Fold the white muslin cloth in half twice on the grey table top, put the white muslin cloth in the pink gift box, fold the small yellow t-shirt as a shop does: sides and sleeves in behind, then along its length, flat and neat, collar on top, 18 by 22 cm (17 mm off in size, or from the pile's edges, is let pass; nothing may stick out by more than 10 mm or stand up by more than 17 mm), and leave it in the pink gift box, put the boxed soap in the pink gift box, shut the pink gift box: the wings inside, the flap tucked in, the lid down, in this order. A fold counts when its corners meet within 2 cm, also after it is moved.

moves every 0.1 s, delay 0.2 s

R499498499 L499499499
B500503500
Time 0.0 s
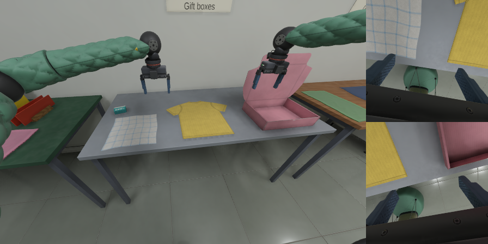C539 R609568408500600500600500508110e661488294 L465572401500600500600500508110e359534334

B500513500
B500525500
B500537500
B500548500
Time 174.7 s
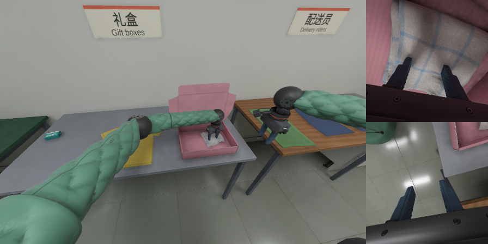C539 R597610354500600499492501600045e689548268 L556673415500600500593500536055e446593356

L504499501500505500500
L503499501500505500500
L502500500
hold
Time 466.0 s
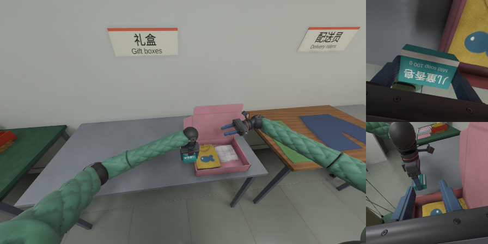C539 R562632392404526488488500599044e670608286 L509674371500600500599500512085e391640322

B500445499
B500446500
B500446500
B500448500
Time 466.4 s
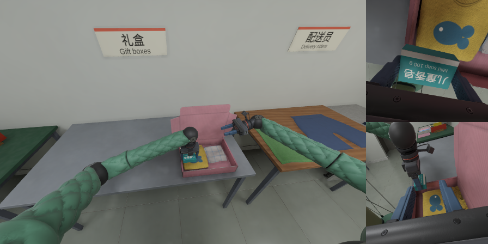C539 R561632392404526488488500599044e670608286 L509674371500600500599500512085e391640322

B500449499
B500452499
B500454500
B500457500
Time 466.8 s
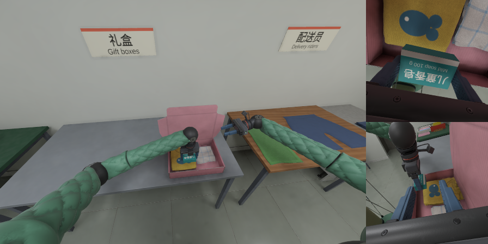C539 R561633392404526488488500599044e672608286 L508674371500600500599500512085e393640322

B500460500
B500464500
B500468500
B500471500
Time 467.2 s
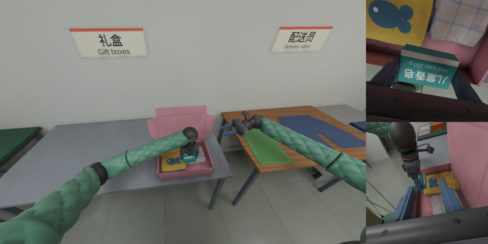C539 R561633392404526488488500599044e672608286 L508674371500600500599500512085e392640322

B500476500
B500481500
B500485499
B500490500
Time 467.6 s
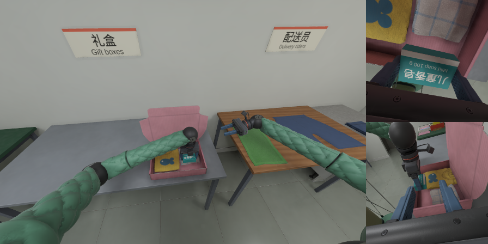C539 R560633392404526488488500599044e670608286 L508674371500600500599500512085e391640322

hold
hold
hold
L503503499
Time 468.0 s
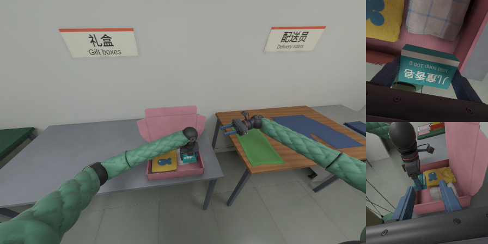C539 R560632392404526488488500599044e672608286 L508674371500600500599500512085e392640322

L508510499
L509517499
L507520499
L503522499
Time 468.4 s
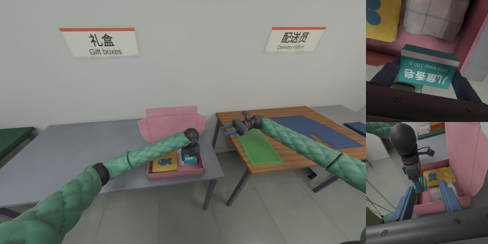C539 R561632392404526488488500599044e672608286 L511678371500600500599500512085e396641322

L500524498
L498524498
L499524499
L500525499
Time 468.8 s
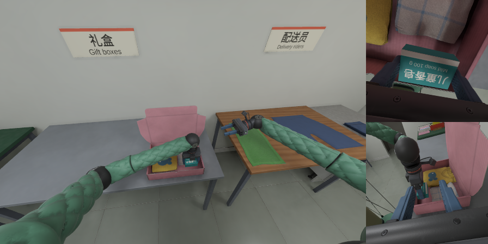C539 R561632392404526488488500599044e672608286 L512688371500600500599500512085e396645319

L500523499e506504498
L499518499
L499511500
hold
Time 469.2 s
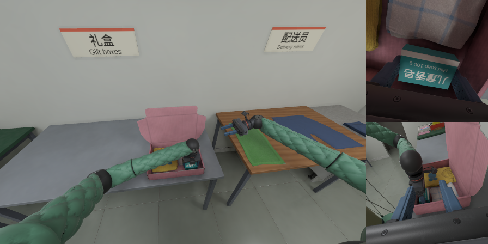C539 R561633392404526488488500599044e672608286 L512698371500600500599500512085e397647317

L499500499
hold
hold
hold
hold
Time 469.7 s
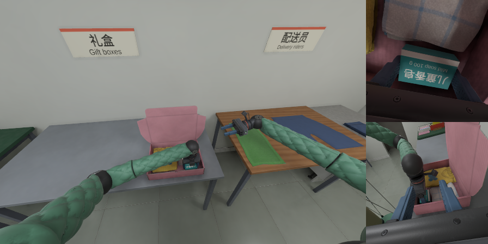C539 R561633392404526488488500599044e672608286 L512700371500600500599500512085e397648316

L500498499
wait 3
L499500499
L499502499
L500503499
L500503499
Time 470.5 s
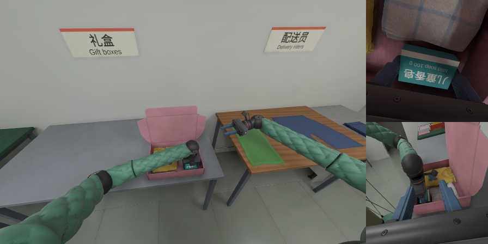C539 R561633392404526488488500599044e672608286 L512701371500600500599500512085e398648316

L499502499
L499501499
hold
hold
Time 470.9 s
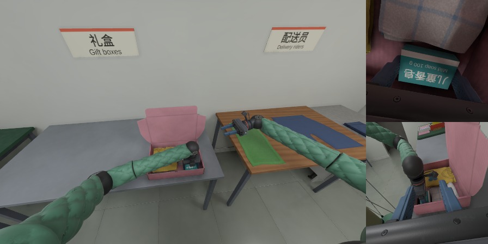C539 R561633392404526488488500599044e672608286 L512702371500600500599500512085e398648316

hold
L499499499500500500514
hold
hold
L499497499
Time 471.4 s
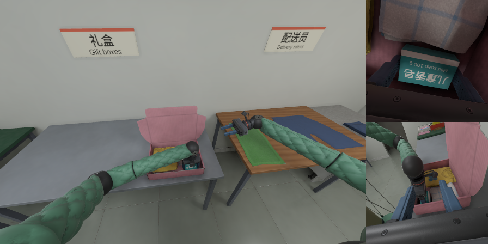C539 R561633392404526488488500599044e672608286 L512703371500600500599500512099e398649316

L499492499
L499487499
L500478499
L499469499
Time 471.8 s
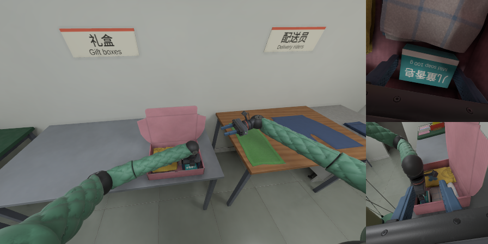C539 R561633392404526488488500599044e672608286 L512700371500600500599500512099e397648316

L499460499e502487514
L498454499500500500491
L494451500
L487453501500500500489
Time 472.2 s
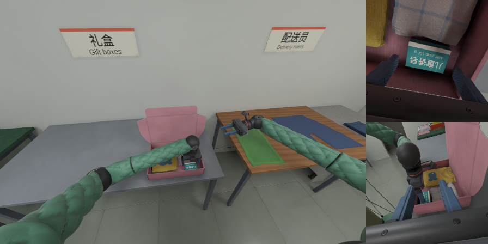C539 R561633392404526488488500599044e672608286 L512685371500600500599500512091e396643320

L480461501e487479512
L478471502e480470516
L485484501e486476513
L494494500
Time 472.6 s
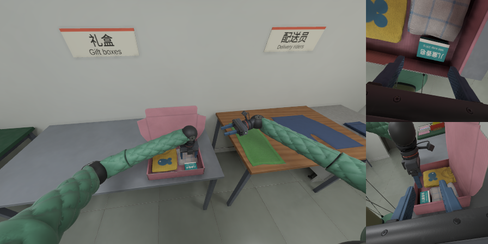C539 R561632392404526488488500599044e672608286 L505669372500600500599500512080e389634325

hold
hold
hold
hold
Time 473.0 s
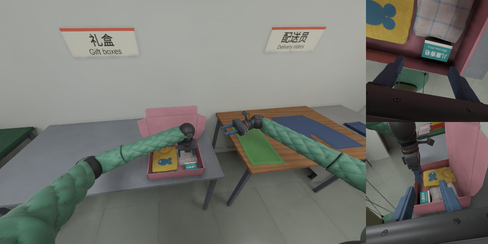C539 R561632392404526488488500599044e672608286 L504668372500600500599500512080e388632326

hold
L498499498
hold
hold
hold
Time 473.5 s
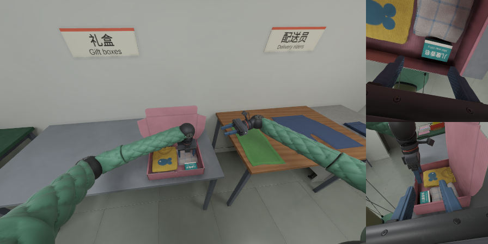C539 R561632392404526488488500599044e672608286 L504668372500600500599500512080e387632326

R500500501 L496489501500505500497
R500501503 L492478504500510500495
R500502505 L489467507500514500500e492472515
R500503507 L487463507500516500500e487457522
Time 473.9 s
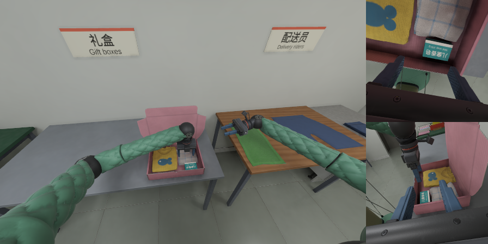C539 R561633393404526488488500599044e672608287 L502664373500600500600500505079e386629327

R500504508 L486460509500518500497e487456521
R500504508 L486460509500518500494e490465515
R500503508 L487462509500518500500
R499503508 L487463509500518500497e492467512
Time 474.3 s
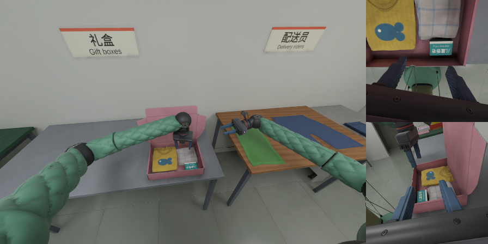C539 R562635396404526488488500599044e670610289 L498649376500600500598500480069e380613334

R498504508 L487464509500519500500e493466512
R499503509 L488465510500518500497e495470510
R499504509 L488467511500518500500
R499504509500500500497 L489469510500518500497e498471509
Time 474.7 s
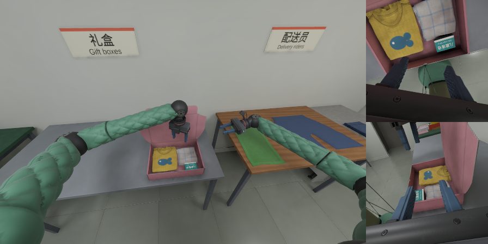C539 R562637400404526488488500599044e668612291 L493634381500600501589500455063e375600337

R498504510500500500497 L490470511500519500500e498470509
R498504511 L490470512500518500496e499475507
R497506514 L489465515500518500500e500475507
R495507517 L488461518500518500496e498458509
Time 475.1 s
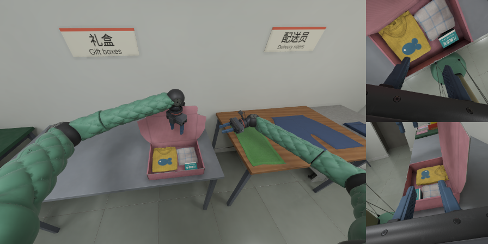C539 R562640405404526488488500599041e664615295 L489622386500600500574500433056e373588340

R494508519 L487458521500518500500e497456508
R493508521 L487459522500518500497e502467507
R492508521 L488463521500518500500
R491507520 L489468521500518500496
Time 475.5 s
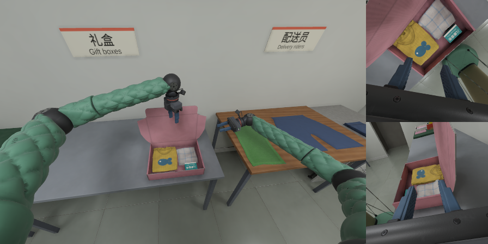C539 R560644413404525488488500599041e659618301 L484606395500600500554500416049e371572342

R492505517 L491476520500518500500
R491505515 L492484522501518500497
R487506517e477505524 L491493531501517500500
R482505520 L489498539500515500500
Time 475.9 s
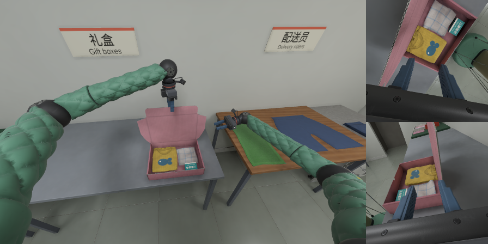C539 R557647421404526488488500599041e652621308 L481596404500600500531500405042e372566343

R483503517 L490501536500512500500
R486502509 L494503525501508500500
R493499501 L498501510501504500500
R497497497 L499499501501501500497
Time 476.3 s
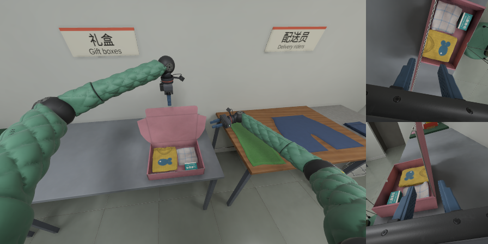C539 R551649428404526488487500599041e645623314 L477597418500600500513500401042e376565344

R500497497 L499498497501500500497
L499498498500500500497
hold
hold
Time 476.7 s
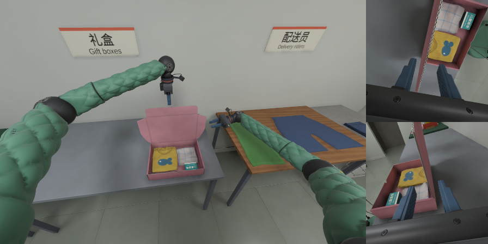C539 R550649428404526488488500599041e645623314 L477597419500600500512500401039e376565345

hold
hold
hold
hold
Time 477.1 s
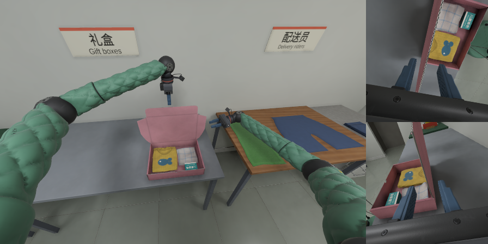C539 R550649428404526488488500599041e645623314 L477597419500600500512500401039e376565345

hold
L499498498
R499498499
hold
hold
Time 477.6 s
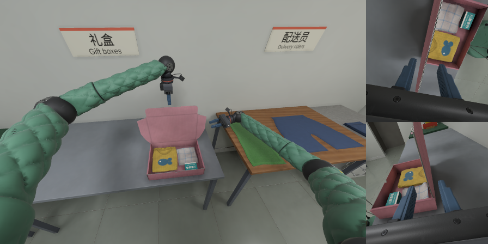C539 R550649428404526488488500599041e645623314 L477597419500600500512500401039e376565345

L499505498500500500496
L499513498500500500486e505505502
L499520498e504509501
L499523499501500500491
R499498498 L499526499
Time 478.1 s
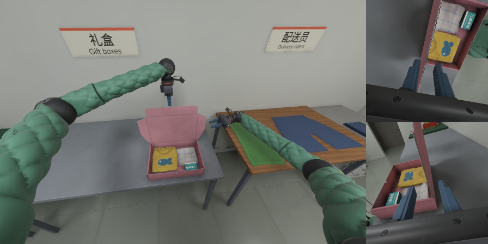C539 R550649428404526488488500599041e645623314 L477602419500600500512500401025e376567345

L499526499500500500496
L499520498
L499512498
L499505498
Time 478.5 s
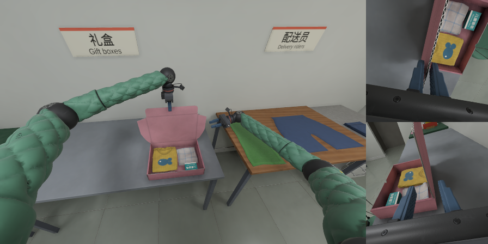C539 R550649428404526488488500599041e645623314 L477612419500600500512500401012e376572344

hold
hold
L499498499500500500496
hold
hold
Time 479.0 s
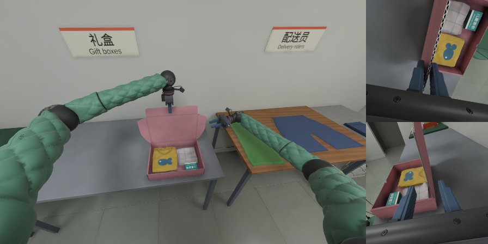C539 R550649428404526488488500599041e645623314 L477614419500600500512500401012e375573344

hold
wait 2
L499499497504500500500
L499499496509500500500
L499499495513500501500
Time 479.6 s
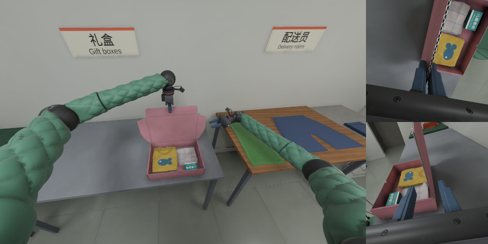C539 R550649428404526488488500599041e645623314 L477614419500600500512500401006e375573343

L500498494515500502500
L500499494516500502500
L500499495517500502500
L500500495517500502500
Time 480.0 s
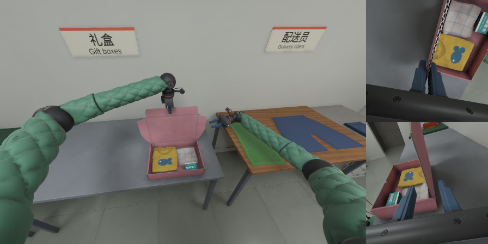C539 R550649428404526488488500599041e645623314 L478614417498598519512519403007e370573341

L499501495517500502500e494502496
L499502495517500502500e494502496
L499503496518500502500
L499504496518500502500
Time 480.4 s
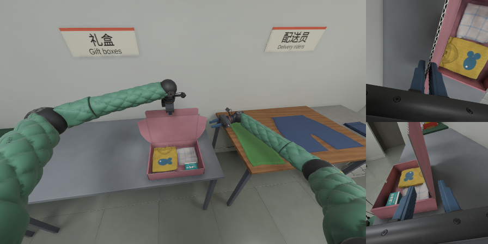C539 R550649428404526488488500599041e645623314 L478614416495592539511539409009e367573339

L499505497517500502500
L499505497517500502500
L499506497517500502500
L499507497518500502500
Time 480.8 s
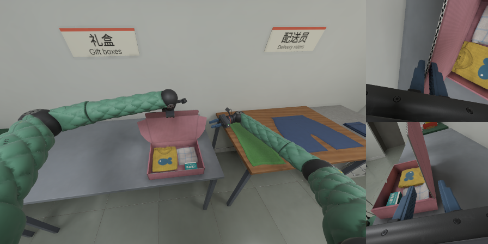C539 R550649428404526488488500599041e645623315 L478615414493578562509563422010e363575337

L499507498518500502500
L499507498517500502500e502512499
L499507498517499502500e503511500
L499506498516500502500
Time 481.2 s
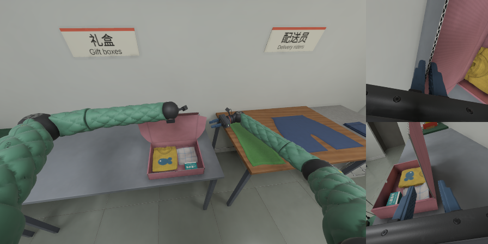C539 R550649428404526488488500599041e645623315 L478616413491560579507580440008e362579335

L499505498515500502500
L498505498513500502500
L498505498510499501500
L498504499506499501500
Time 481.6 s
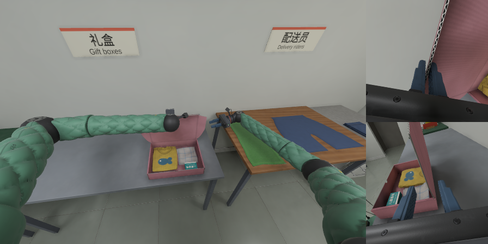C539 R550649428404526488488500599041e645623315 L478618412489541591505591459007e362583334

hold
hold
L499503500504500500500
L499504499508500501500
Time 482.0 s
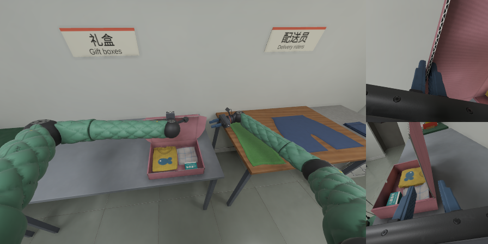C539 R550649428404526488488500599041e645623315 L478618412489534593504594466007e362584334

L499505498512500502500
L498505498515500502500e507511501
L498506498517500502500
L498506498517500502500
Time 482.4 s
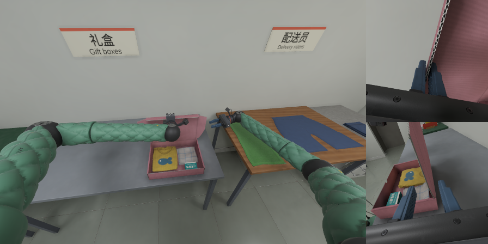C539 R550649428404526488488500599041e645623315 L479619412489522597503598479007e363587334

L499507497517499502500
L499507498517499502500e510515502
L499506498517500502500e511512503
L499506499517500502500e511511503
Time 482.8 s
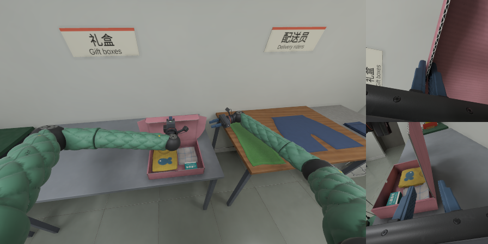C539 R550649428404526488488500599041e645623315 L478621411488497599500600503007e365593333

L498507499517500502500e513511504
L498507500517499503500
L498506500516499502500
L498506501515500502500
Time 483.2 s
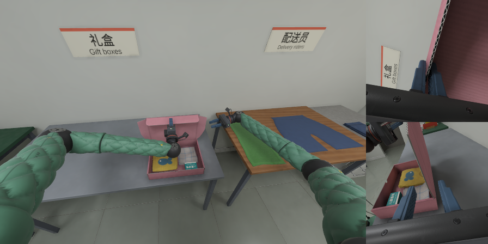C539 R550649428404526488488500599041e645623315 L479624411489474596497596526007e369596334

L498505501514500502500
L498505501512500501500
L498505500509499501500e512506505
L498504500506499501500
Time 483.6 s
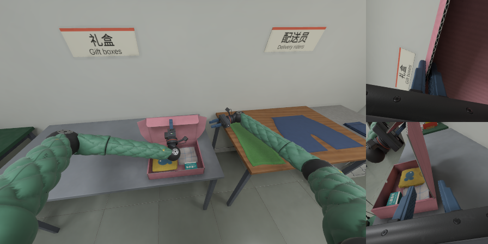C539 R550649428404526488488500599041e645623315 L478625411490453588495588546007e372600335

hold
L498503500
hold
hold
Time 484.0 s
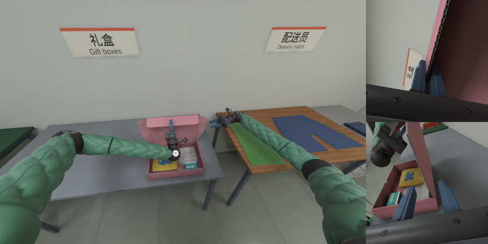C539 R550649428404526488488500599041e645623315 L478625412490446584494584553007e374600336

hold
L498501498499500500509
L499499497499500500521
L499497496
L499494496500499500511
L498493495
